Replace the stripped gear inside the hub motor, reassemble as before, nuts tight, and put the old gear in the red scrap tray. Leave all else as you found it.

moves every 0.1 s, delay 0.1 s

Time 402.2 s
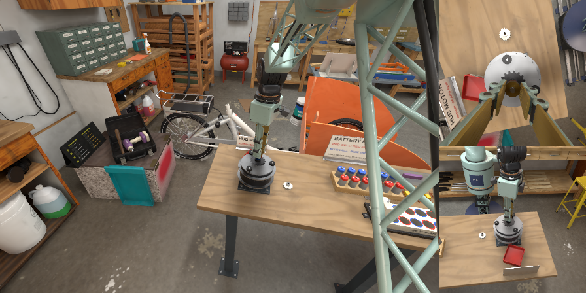C537 R547632416500600500451500413032e551477321

R500500500500460500500
R500500500500460500500
R500500500500459500500
R500500500500459500500
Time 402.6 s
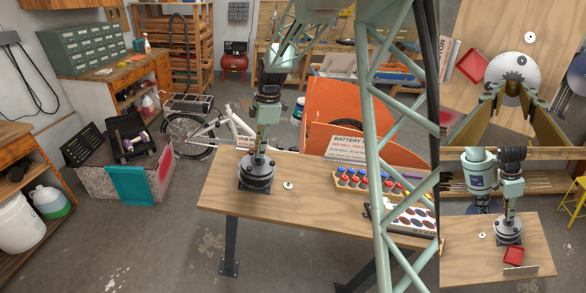C537 R547632416500600500510500400032e551477321

R500500500500460500500
R500500500500460500500
R500500500500459500500
R500500500500460500500
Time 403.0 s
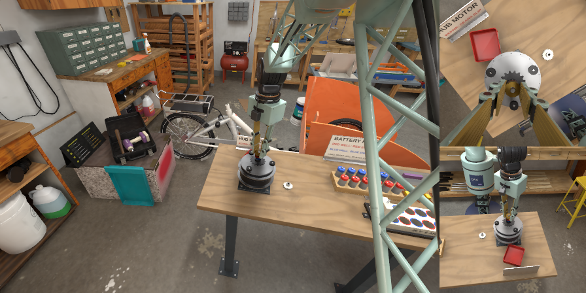C537 R547632416500600500565500424032e551477321

R500500500500460500500
R500500500500459500500
R500500500500459500500
R500500500500460500500
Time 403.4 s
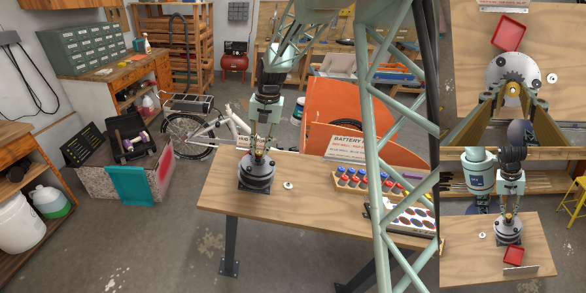C537 R547632416500600500597500476032e551477321

R500500500500460500500
R500500500500460500500
R500500500500460500500
R500500500500459500500
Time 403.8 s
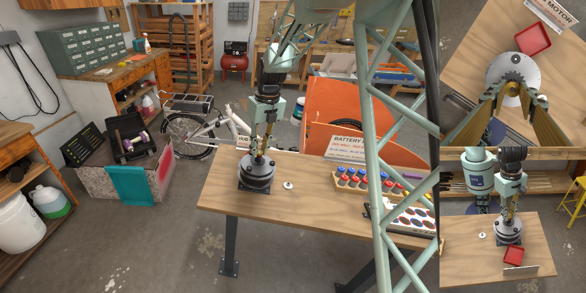C537 R546632416500600500593500536032e551477321

R500500500500459500500
R500500500500460500500
R500500500500460500500
R501500500500460500500
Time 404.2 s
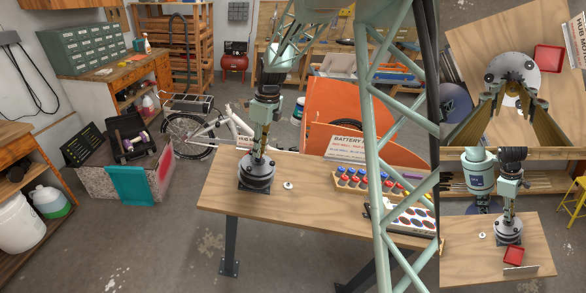C537 R546632416500600500556500583032e551477321

R501500500500459500500
R501500500500459500500
R500500500500460500500
R500500500500460500500
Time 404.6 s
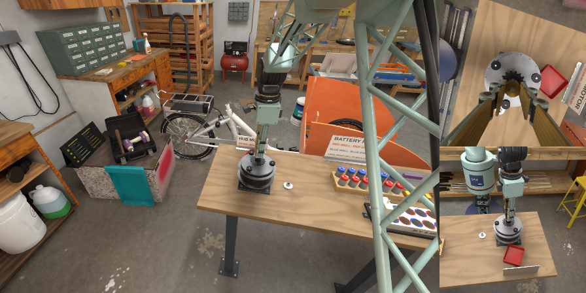C537 R546632416500600500498500600032e551477321

R500500500500459500500
R501500500500459500500
R501500500500460500500
R501500501500460500500
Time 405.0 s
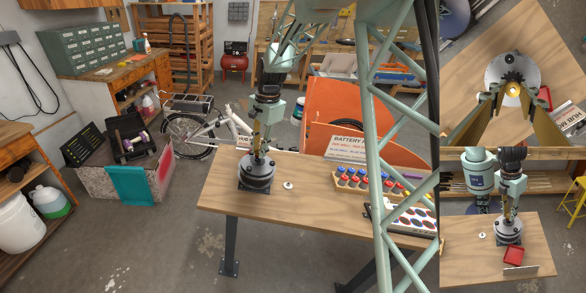C537 R546632416500600500441500580032e551477321

R500500501500460500500
R500500501500460500500
R500500501500467500500
R500500501500483500500
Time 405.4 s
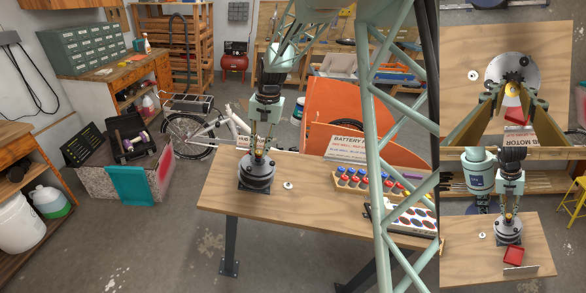C537 R546632416500600500405500532032e551477321

hold
hold
R500500501500500500512
hold
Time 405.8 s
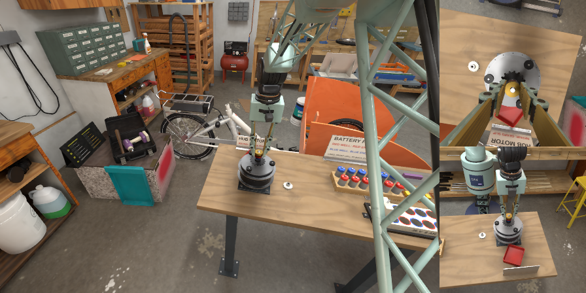C537 R546632416500600500402500517032e551477321

hold
hold
R500500500500502500500
R500500500500516500500
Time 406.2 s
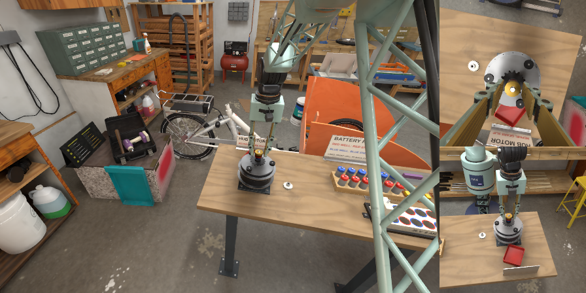C537 R546632416500600500401500517044e551477321

R500500500500532500500
R500500499500539500500
R500500499500540500500
R500500500500541500500
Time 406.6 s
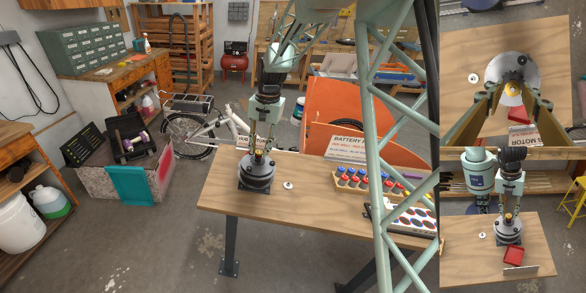C537 R546632416500600500415500553044e551477321

R500500501500541500500
R500500500500540500500
R500500500500540500500
R500500500500540500500
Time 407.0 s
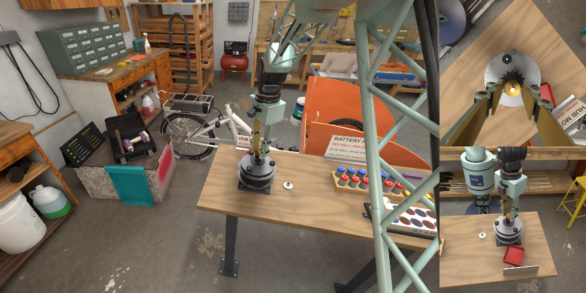C537 R546632416500600500462500592044e551477321

R500500500500540500500
R500500500500540500500
R500500500500540500500
R500500500500541500500
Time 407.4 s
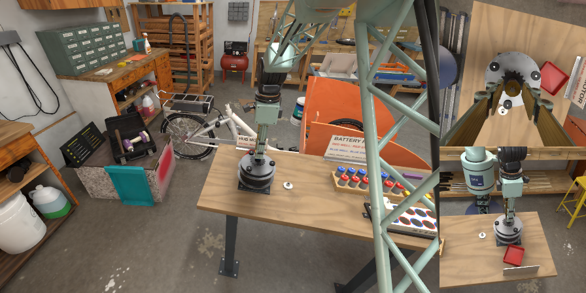C537 R546632416500600500521500598044e551477321

R500500500500540500500
R500500500500540500500
R500500500500540500500
R500500500500540500500
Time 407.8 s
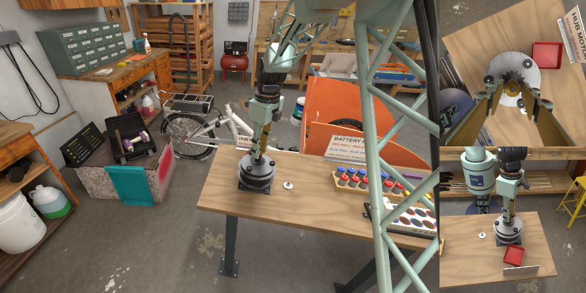C537 R546632416500600500574500567044e551477321

R500500500500540500500
R500500500500541500500
R500500500500541500500
R500500500500540500500
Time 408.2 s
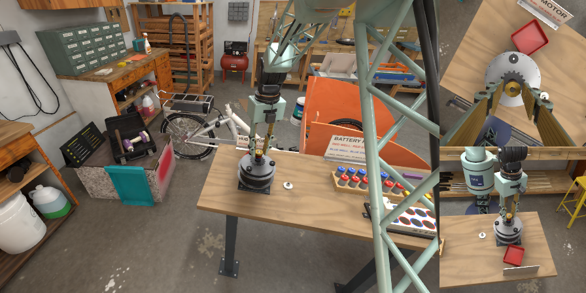C537 R546632416500600500599500513044e551477321

R500500500500540500500
R500500499500540500500
R500500500500540501500
R500500500500540501500
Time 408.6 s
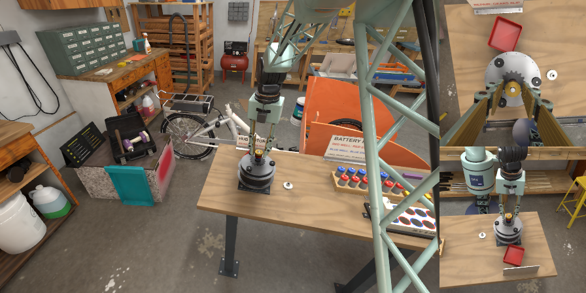C537 R546632416500600500589499454044e551477321

R501500500500540500500
R500500500500541500500
R500500500500540500500
R500500500500540500500
